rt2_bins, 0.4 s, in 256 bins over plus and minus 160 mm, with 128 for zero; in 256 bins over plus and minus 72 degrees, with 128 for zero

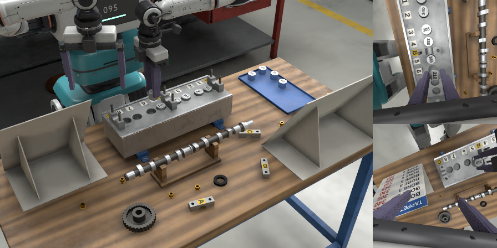R 371 -154 295, 0 0 -100, 50 87 0, 128. L 338 36 184, 1 1 -100, 100 1 1, 29. Base. Camera 1396 -513 995, -66 42 -62, 54 84 0

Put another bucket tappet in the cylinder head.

0 128 128 128 128 128 128 0 124 124 92 128 128 128 255 128 128 128
